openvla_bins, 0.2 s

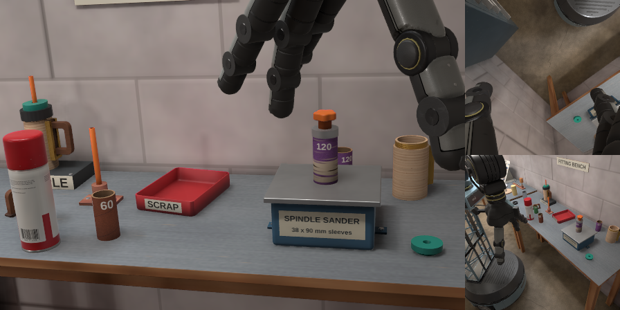R 89 -33 456, 6 95 30, -52 -23 82, 152, tips 0 -93 176, 30 124 157, 0 90 178, -30 124 157. Base. Camera 424, -6 -95 -30

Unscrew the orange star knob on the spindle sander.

128 128 131 128 133 130 255 128 130 128 128 128 128 128 126 128 128 128 128 128 128 128
